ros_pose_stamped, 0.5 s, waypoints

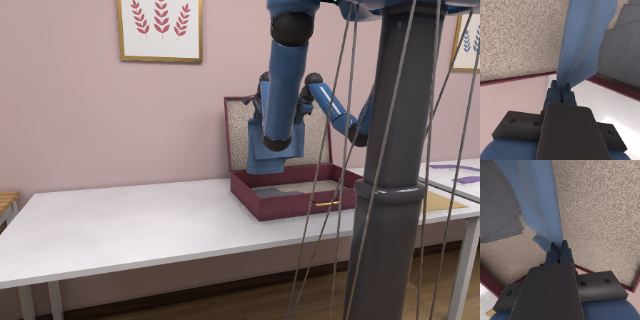R 605 -104 375, 58 -1 -81, 81 0 58, 8. L 607 101 376, 58 -1 -81, -81 1 -58, 12. Base. Camera -757 638 566, 92 -31 -25, -32 -95 2
right_pose: {position: {x: 0.6046, y: -0.1042, z: 0.3753}, orientation: {x: 0.675, y: 0.672, z: 0.213, w: 0.219}}
right_gripper: {position: 0.0081}
left_pose: {position: {x: 0.6065, y: 0.1012, z: 0.3755}, orientation: {x: -0.670, y: 0.677, z: -0.217, w: 0.214}}
left_gripper: {position: 0.0115}
base: {forward: 0.0000, left: 0.0000, turn_left: 0.000}

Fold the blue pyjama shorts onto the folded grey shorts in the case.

right_pose: {position: {x: 0.6094, y: -0.1020, z: 0.3726}, orientation: {x: 0.674, y: 0.672, z: 0.214, w: 0.220}}
right_gripper: {position: 0.0057}
left_pose: {position: {x: 0.6113, y: 0.1032, z: 0.3716}, orientation: {x: -0.670, y: 0.677, z: -0.217, w: 0.214}}
left_gripper: {position: 0.0061}
base: {forward: -0.0001, left: -0.0001, turn_left: 0.000}
